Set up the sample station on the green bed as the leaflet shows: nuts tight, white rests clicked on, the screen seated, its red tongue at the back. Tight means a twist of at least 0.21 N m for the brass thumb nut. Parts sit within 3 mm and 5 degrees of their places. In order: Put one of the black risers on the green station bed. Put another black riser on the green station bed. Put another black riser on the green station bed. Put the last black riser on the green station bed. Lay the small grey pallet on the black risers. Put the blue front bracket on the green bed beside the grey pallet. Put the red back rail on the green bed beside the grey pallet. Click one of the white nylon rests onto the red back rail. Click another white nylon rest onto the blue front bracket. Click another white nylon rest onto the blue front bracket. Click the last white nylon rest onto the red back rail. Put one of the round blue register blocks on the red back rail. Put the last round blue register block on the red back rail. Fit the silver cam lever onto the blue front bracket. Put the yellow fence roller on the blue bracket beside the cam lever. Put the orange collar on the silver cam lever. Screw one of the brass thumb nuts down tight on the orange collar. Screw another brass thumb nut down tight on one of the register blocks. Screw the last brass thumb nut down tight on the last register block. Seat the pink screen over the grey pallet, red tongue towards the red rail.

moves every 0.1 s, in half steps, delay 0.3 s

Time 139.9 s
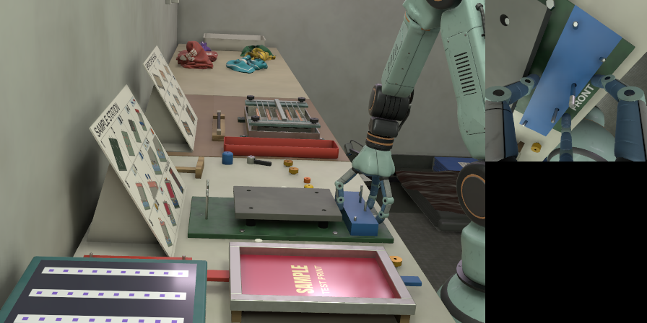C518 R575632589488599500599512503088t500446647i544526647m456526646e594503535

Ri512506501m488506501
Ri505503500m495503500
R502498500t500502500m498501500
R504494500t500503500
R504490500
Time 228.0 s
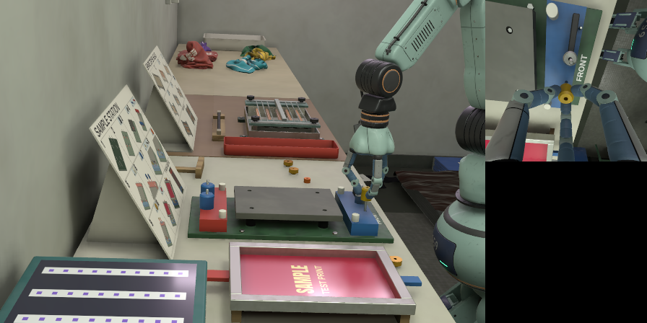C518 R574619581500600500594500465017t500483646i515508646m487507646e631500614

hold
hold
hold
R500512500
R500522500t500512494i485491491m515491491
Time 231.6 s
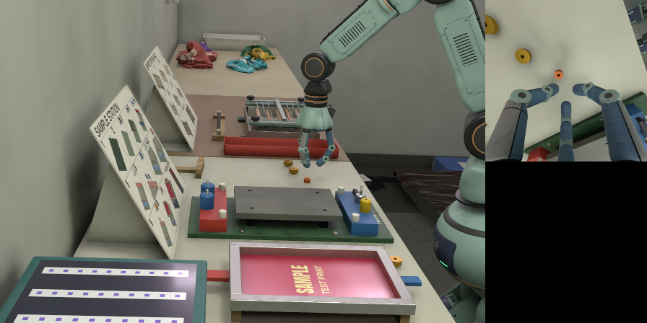C518 R550625652500600500541500409027t500478647i518510646m481511646e613506625

hold
R500500500500500500500
hold
hold
hold
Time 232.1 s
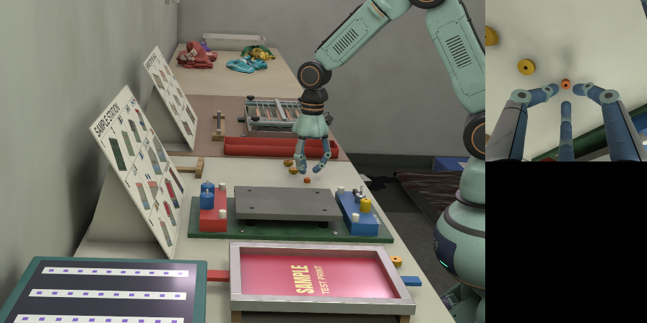C518 R549630655500600500537500407027t500478647i518510646m481511646e608509628

R502516502
R502532504
R500534504
R500524502t500506499i497498500m504498500
R500516500
R500510498t500505500m504498500
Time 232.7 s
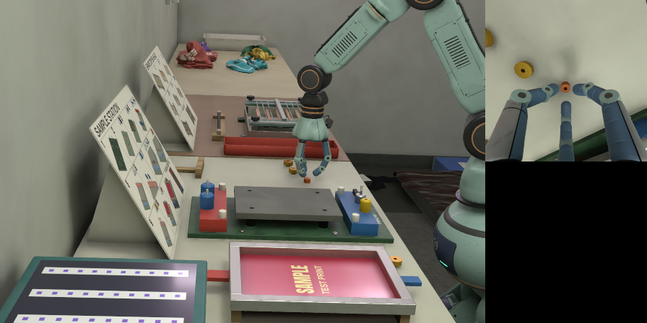C518 R550633655500600500537500407027t500478647i518510646m481511646e606510629

Rt500504500i497498500m504498500
Rt500504500i497498500m504498500
Rt500505500i497498500m504498500
Rt500501500i499500500m501499500
Rt500505497i493496496m507496496
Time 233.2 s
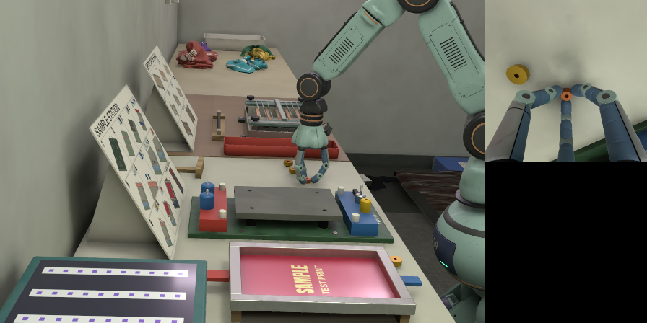C518 R549637655500600500537500407017t500484646i515509646m485509646e604512630

Rt500509495i487493493m513492492
Rt500512493i484491490m516490489
Ri485492491m516491490
R500496500
R503474494500496500500i487493492
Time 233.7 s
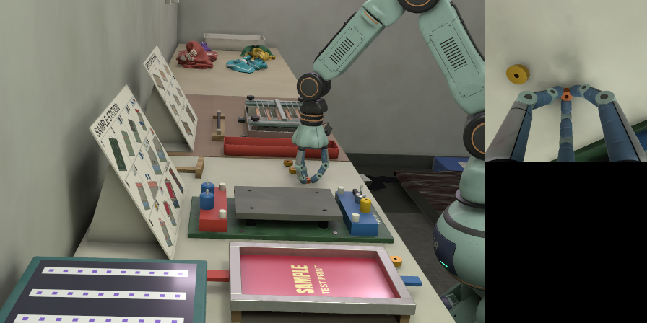C518 R550637655500600500537500407013t500487646i513507646m487508646e604512630

R508452479500492500500
R519442452500482500500
R530444424500470500500
R537452410500464500500
R538460405500462498500
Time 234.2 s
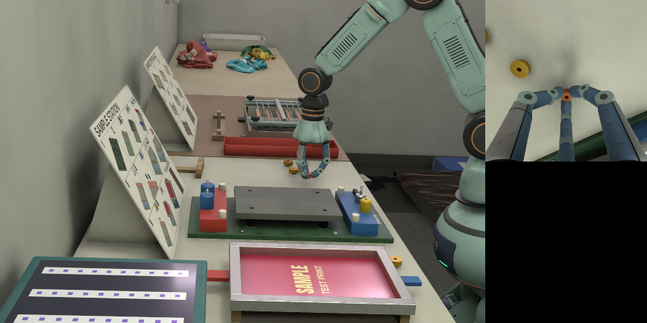C518 R550632653499600500540500408011t500487646i513507645m488507646e608509628

R538466403498462498500
R538472403498462498500
R538474403498462498500
R540476401498462498500
R540480403498462498500
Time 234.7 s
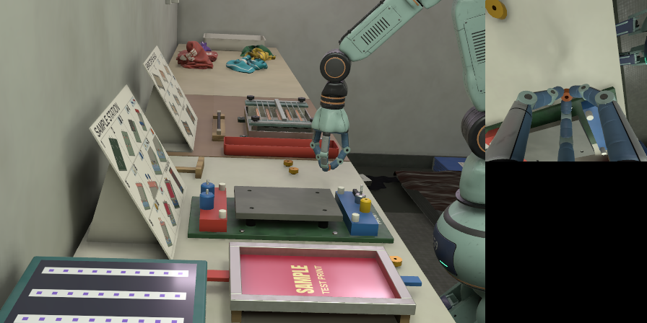C518 R560620630499600501567501426011t500487646i513507645m488507646e625501618

R536482408498462500500
R533484416498466500500
R527490433498474498500
R516506460498484498500
R504518485
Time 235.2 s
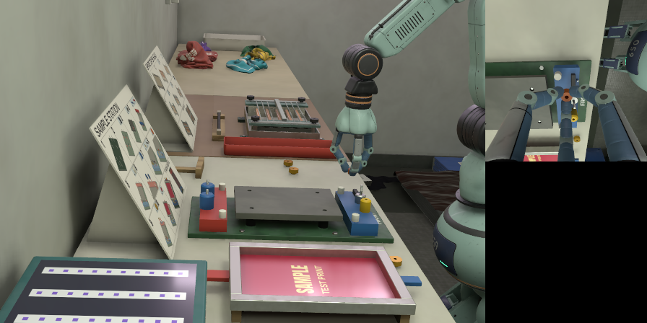C518 R569614606500600501587501451011t500487646i513507645m488507646e638498617

R500516498i486494493m515490491
hold
hold
hold
hold
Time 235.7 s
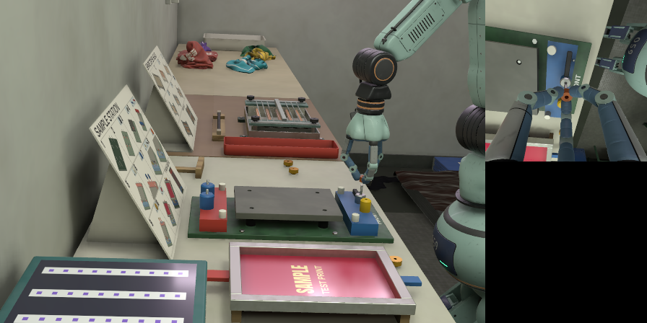C518 R574615594500600501594500466011t500487646i513507645m488507646e638498618

R498502500
R498506500
R498510500
R498512500
R500512500m516491490
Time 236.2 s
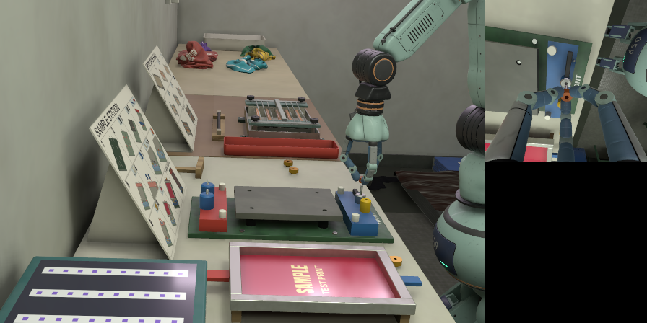C518 R574615595500600500594500466011t500487646i512507645m487507646e638498618

R500512500
R500510500
hold
hold
hold
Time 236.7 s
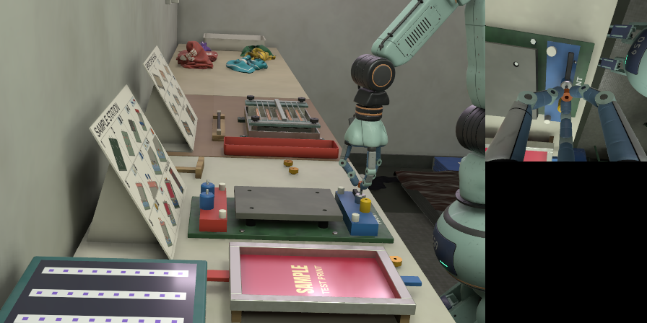C518 R573618595500600500594500466011t500488645i512507645m487507646e635499617

R500512500
R500522502t500508496i490495494m512493493
R500520502t500503499i496498498m504498498
R500512500t500499500i501501500m499500500
Rt500497500i503502500m497501500
R500502500t500495500i504502500m496502500
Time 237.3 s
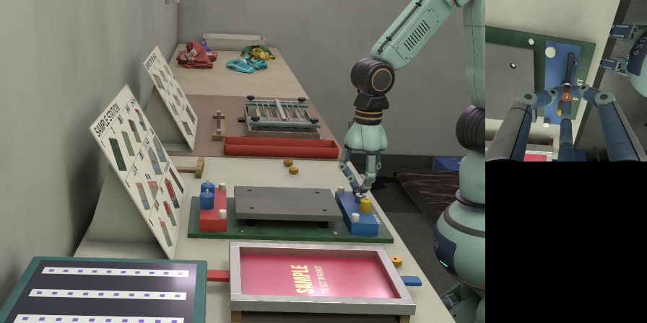C518 R573621595500600500594500466012t500488645i512507645m487507646e633499616

hold
Rt500496500
Rt500497500m499501500
Ri501501501m499501500
Rt500498501i502501501
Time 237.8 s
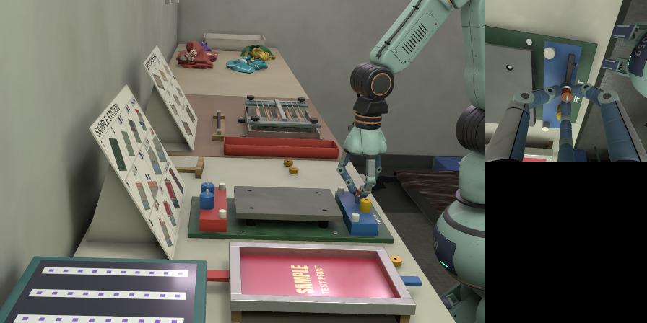C518 R573623595500600500594500466021t500483646i516509646m483509646e632500616

hold
R500496498t500494500i505503500m495503500
R501480490
R503464475500498500500i504502500
R508466447500494500500t500498500
R511478416500492500500
R512488402500490498500
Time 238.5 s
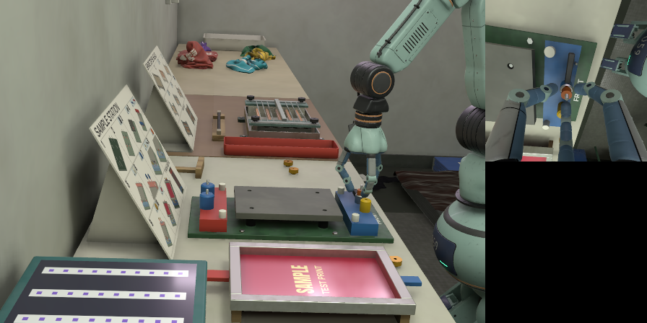C518 R573622594500600500594500466030t500477646i520512646m480511646e633499616

R512494402500490498500
R511498400498490498500
R513502398498490500500
R513504400498490500500
R514508402498490498500
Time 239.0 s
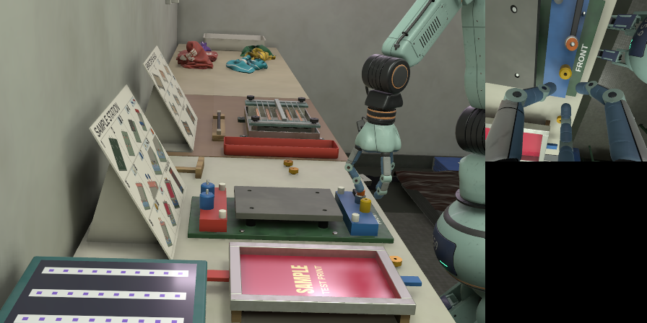C518 R576615575500600501596500472036t500474646i522513646m477513646e631500614

R514514402498490498500
R514520404498490500500
R510532428498494500500
R505542455498496500500
R502538478
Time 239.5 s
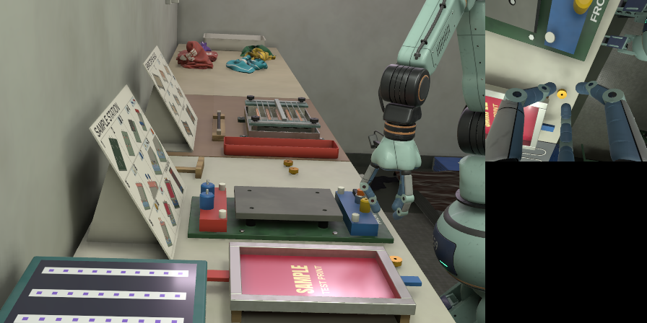C518 R580616546500600501598500482036t500474646i523513646m477513646e622504601

R501528492
R502516500
hold
hold
hold
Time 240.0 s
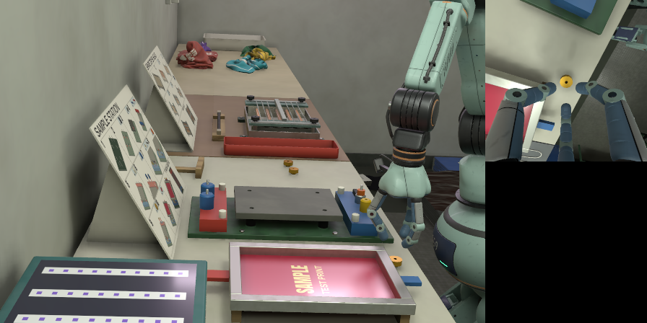C518 R581625534500600501599500486036t500474646i523513646m477513646e617508591

hold
R500514500
R500530500
R500536500
R500534502
R500530502
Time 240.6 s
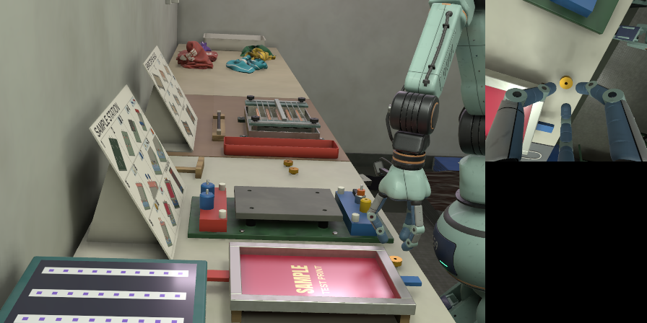C518 R581627534500600500599500486036t500474646i523513646m477513646e617509591

R500526500t500504500i496498500m504498500
R500518498
R500512500t500504500i496498500m504498500
Rt500504500i496498500m504498500
Rt500504500i496498500m504498500
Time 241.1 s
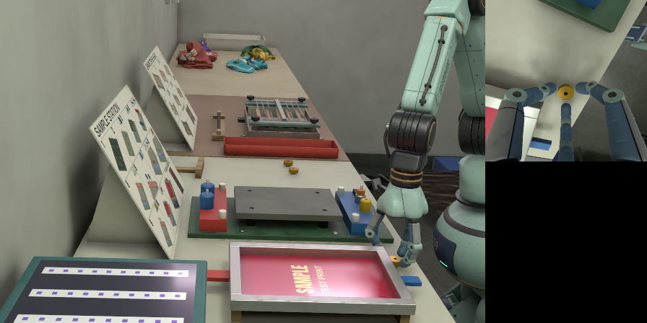C518 R581635534500600500599500486036t500474646i522513646m477513646e613512586

R500500500t500504500i496497500m504498500
Rt500499500i500499500m504498500
Rt500503499i496497498m504498498
Rt500508496i489494494m510494494
Rt500510496i487493494m511494494
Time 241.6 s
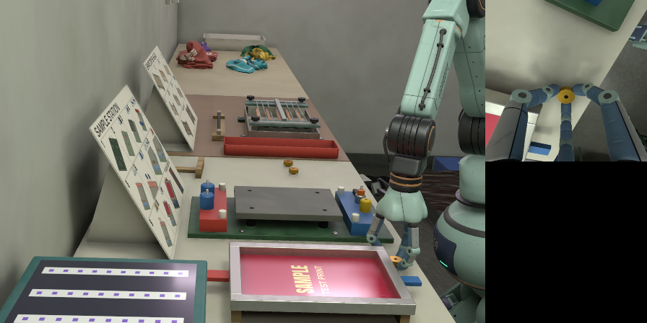C518 R581637534500600500599500486024t500480647i517510647m483510647e613512586

Ri488494494
R500496502m510494495
R499476506
R498454516500498498500
R495444545500494498500
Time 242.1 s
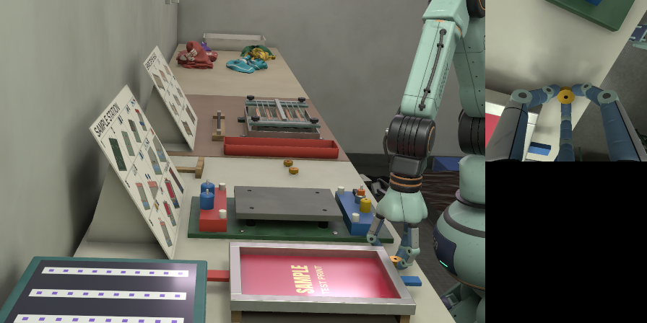C518 R581637534500600500599500486022t500481646i516509646m484509646e613512586

R490444572500490500500
R489450586500488500500t500509496i488494494m511493494
R490458590500488500500t500510495i486493493m513492493
R488466594502488500500t500512495i485492492m514491492
R486470596502488500500i484492492m515491492
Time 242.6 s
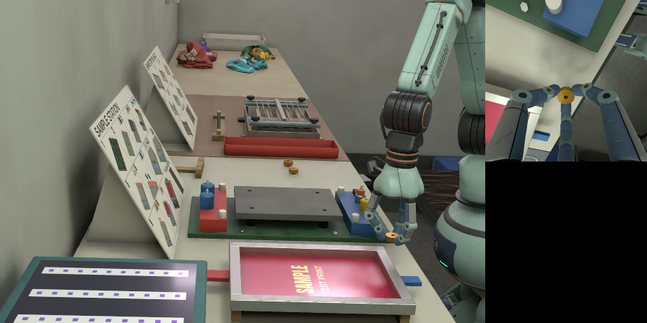C518 R580626544500600500599500490022t500481646i516509646m484509646e618506596

R486474598502488500500
R488476598502488500500
R488478598502488500500
R486480596502488500500
R487484586502490500500
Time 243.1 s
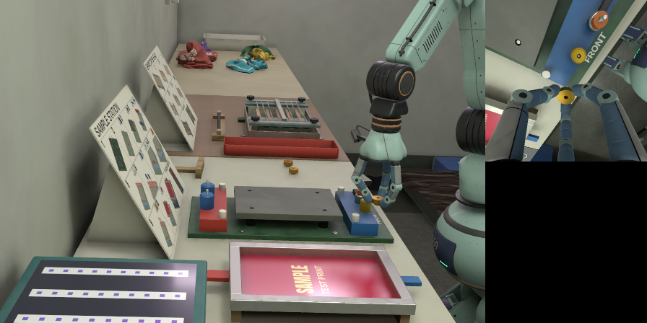C518 R577617566500600499600500500021t500481646i516509646m484509646e629500612

R491490567502492500500
R494504537502494500500
R497518512
Rt500510495i487494493m513493493
R500504500t500508497i489495495m511494495
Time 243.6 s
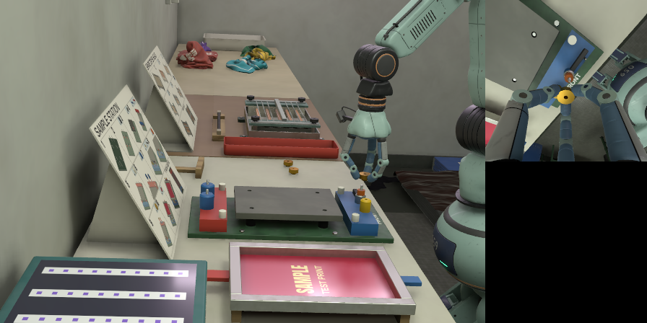C518 R574612593500600499599500511021t500481646i516509646m484509646e639498618

R502500500
hold
R500500500
hold
hold
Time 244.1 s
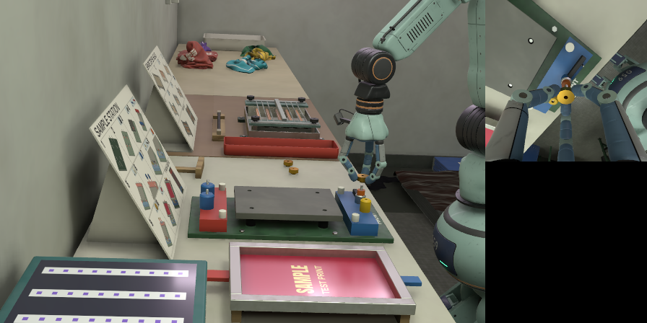C518 R574614594500600500599500512022t500481646i516509646m483509646e638498618

R500502500
R500508502
R498510502
R498510502
R500512500
R500512500
R500510500
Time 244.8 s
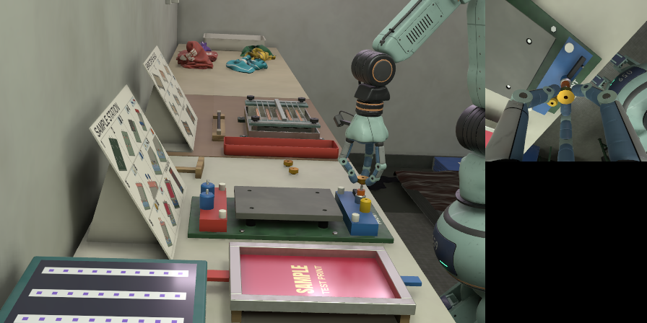C518 R574616595501600500599499512022t500481646i516509646m483509646e637499617

R500508500
hold
R500500500t500509496i488494494m512492493
Rm513492493
hold
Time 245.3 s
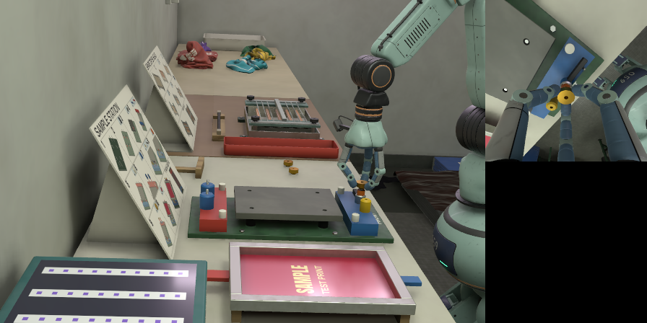C518 R574618595500600500599500512022t500481646i516510646m483509646e635499617

R500500500
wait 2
R500500500500546500500t500508496i490495495m511493494
R500500500500594500500
R500500500502612500500i488494495m512493494
R500500500502612500500t500510496i487493494m513492493
R500500500502612500500t500511495i485493492m515491491
R500500500500612500500i484492492m515490491
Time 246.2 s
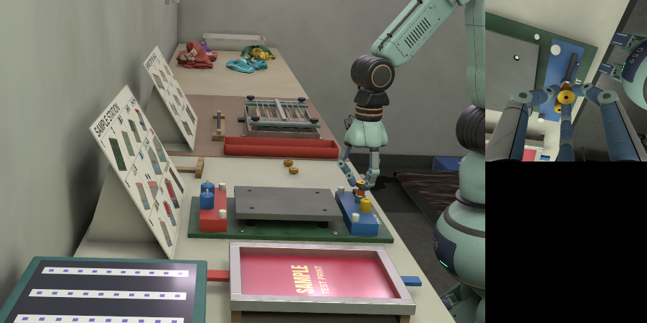C518 R574618595500600500595500468022t500481646i516510646m484510646e635499617

R500502500500614500500
R500500500502610500500t500511495i484493492
R498500500502612500500
R498500500502612500500
R500500500500612500500
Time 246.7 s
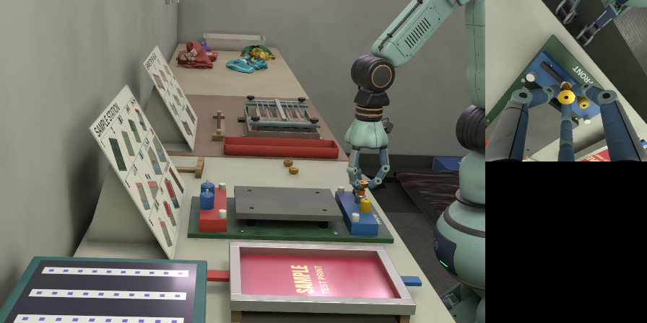C518 R574618595500600500519500402021t500482646i516509646m484510646e635499617

R498500500500612500500
R498500500502612500500
R498500500502612500500
R498500500502612500500i483494492m514490492
R500500502502612500500
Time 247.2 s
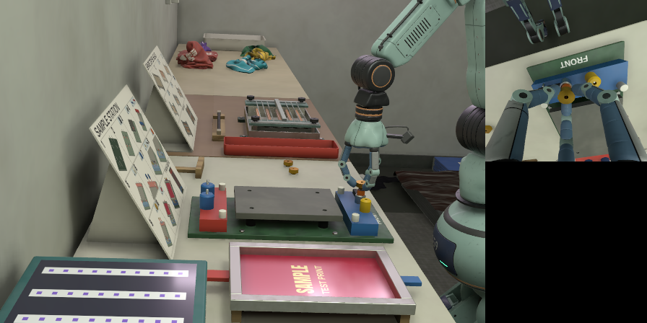C518 R574618595500600500424500435021t500481646i517509646m484510646e635499617

R500500502500610502500
R498502502500612502500
R498500502502612500500
R500500502502614500500
R500502502502612500500
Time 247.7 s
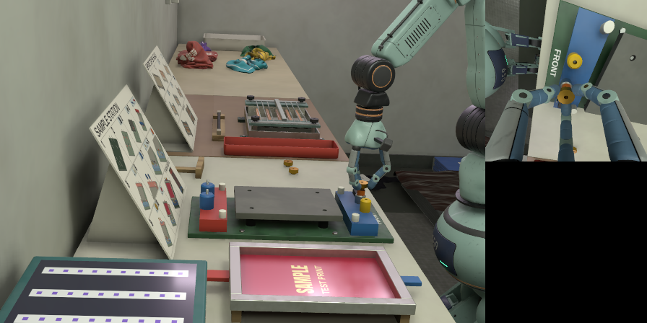C518 R574618595500600500405500533021t500481646i516509646m484509646e635499617

R500500502500610500500
R500500502500612500500
R500502500502612500500
R500502500502614500500
R500502500502612500500t500509496i488496494m512493494
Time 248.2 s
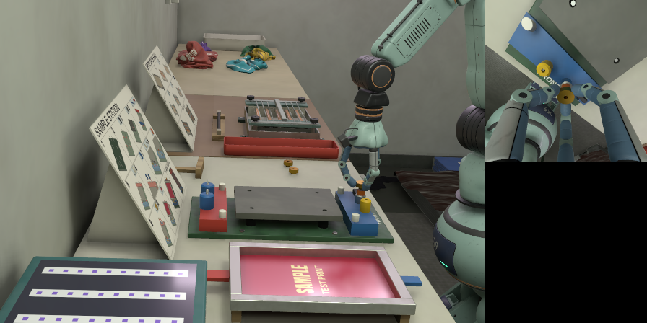C518 R574618595500600499482501598021t500481646i516509646m484509646e635499617

R500502500502612500500t500503499i496498498m504497498
R500502500500604500500t500499500i501500500m499500500
R500502500500566500500t500496500i503501500m497501500
R500500500500522500500
R500500500
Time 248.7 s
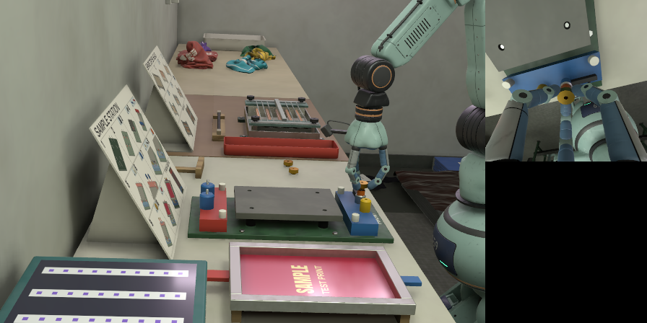C518 R574619595500600500576500565022t500481646i516510646m483510646e635499617

R500500500500500500500t500499500
R500500500500492500500i502501500m499501500
R500500500500454500500
R500500500500410500500i502501500
R500500500500390500500t500499501
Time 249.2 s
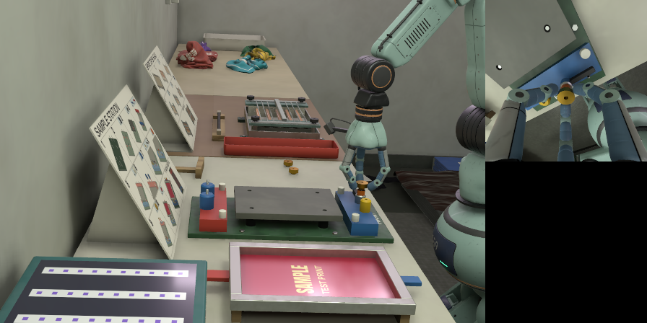C518 R574619595500600500587500549028t500477646i519510646m480510646e635499617

R500500500498386500500
R500500500498386500500m500501500
R500500500500386500500
R500500500500386500500
R500500500498388498500
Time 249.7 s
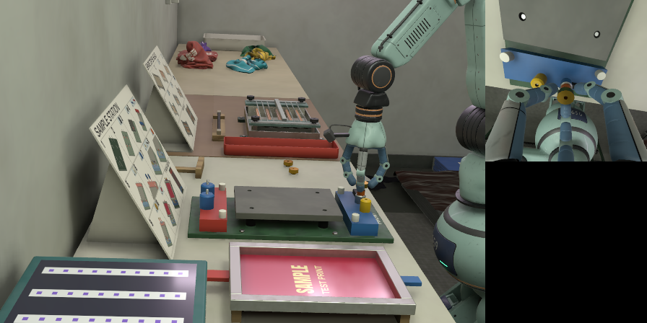C518 R574619595500600500529500596031t500476647i521511646m480511646e635499617

R500500500498388498500
R500500500498388500500
R500500500500386500500
R500500500500386500500
R500500500498388500500
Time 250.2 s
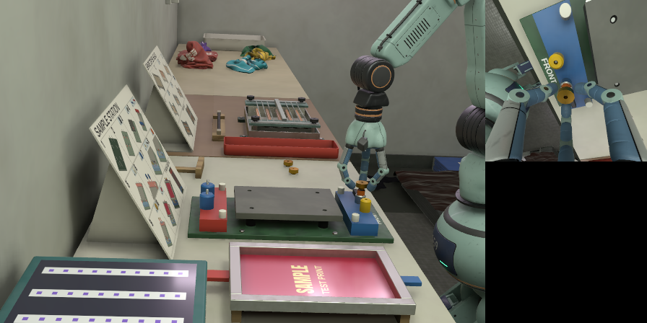C518 R574619595500600500423500564031t500476647i521511646m480512646e635499617

R502500500498388500500
R502498500500386500500
R500498500500386500500
R500500500500388498500
R500500500500386498500
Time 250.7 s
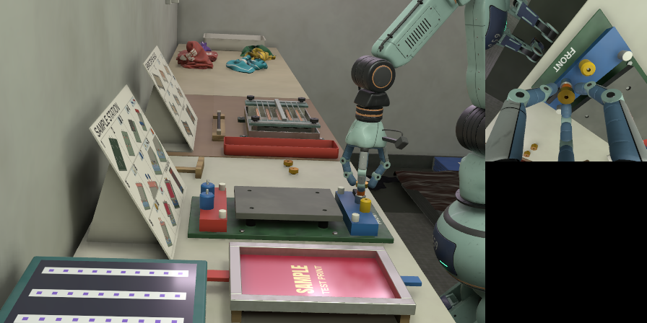C518 R574619595500600500407500463031t500476647i521511646m480512646e635499617

R500500500498386500500
R500500500498386500500
R500500500500386500500
R500500500500386500500
R500500500500386500500
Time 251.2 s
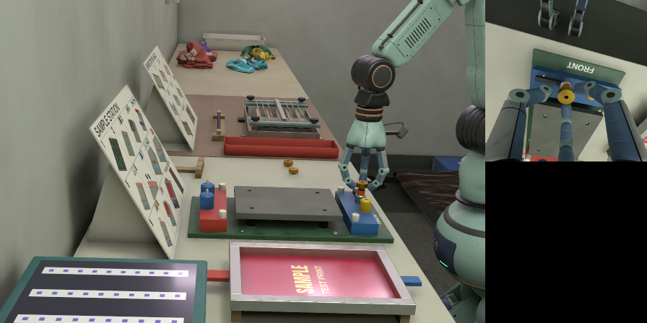C518 R574618595500600500487500401031t500476647i521511646m480512646e635499617

R500500500498388500500
R500500500498388498500
R500500500500386498500t500506500i496498501m503498501
R500500500500386500500
R500500500498392500500t500506500i496498500m504497500
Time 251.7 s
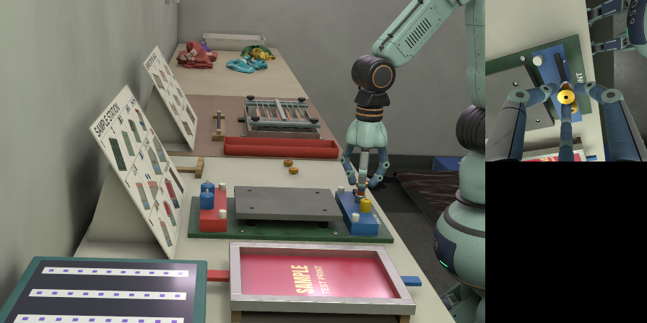C518 R574618595500600500580500440031t500476647i521511646m480512646e635499617

R502500500498434500500t500501500i495497500m505497500
R502500500500476500500t500500499i495497499m502500499
Rt500505498i496498498m505499498
Rt500511496i491495495m510496495
R500500500500508500500t500513495i489494494m513493494
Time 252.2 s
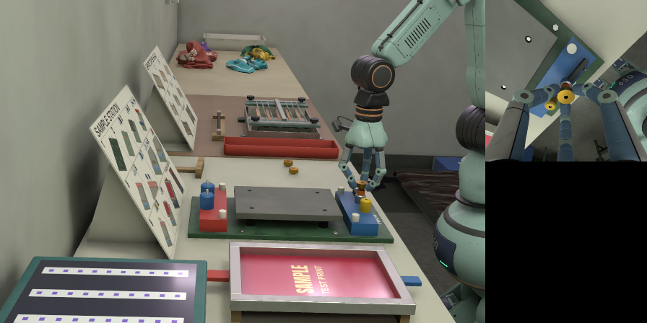C518 R574618595500600500598500518024t500480648i517510647m482509648e635499617

R500500500500548500500i489493494m513493494
R500500500500590500500i488493493m513492493
R500498500502610500500t500513494i486492492m514491492
R500498500502614500500t500514493i484491491m515490491
R502500500502612502500t500515493m516490491
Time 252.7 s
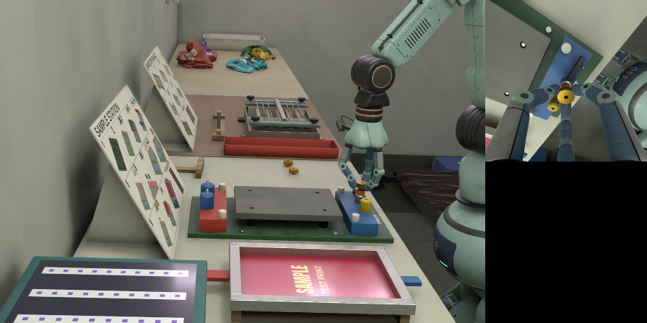C518 R574619594500600500600500495022t500481647i516509647m483510647e635499617

R502498502502612502500
R502498502500612500500
R502500500500612500500
R502498500502614500500
R502498500502614500500
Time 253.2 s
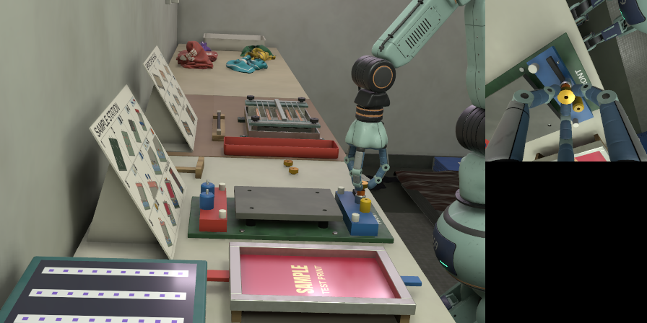C518 R574619595500600501544500410021t500482647i516509646m483509646e635499617

R502500500500614500500
R502498500500614500500
R500498500502614500500
R500500500502614500500
R502498500500612502500
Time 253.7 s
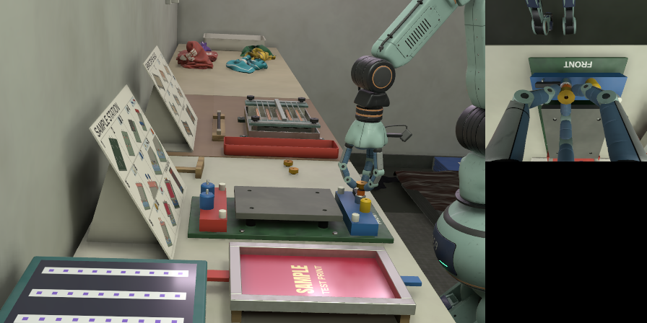C518 R574619595500600500444500417021t500482647i516509646m483509646e635499617

R502498500500614502500
R500500500502614500500
R500500500502612500500
R500498500500614500500
R500498500500612500500
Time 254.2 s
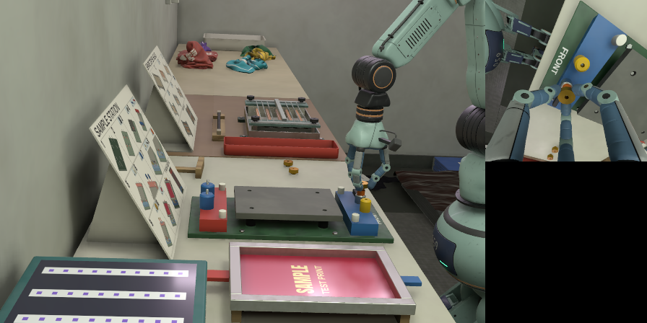C518 R574619595500600500400500510021t500482647i516509646m484509646e635499617

R500500500502612500500
R500500500502612502500
R500498500502614502500
R500498502500614500500
R500500502500614500500
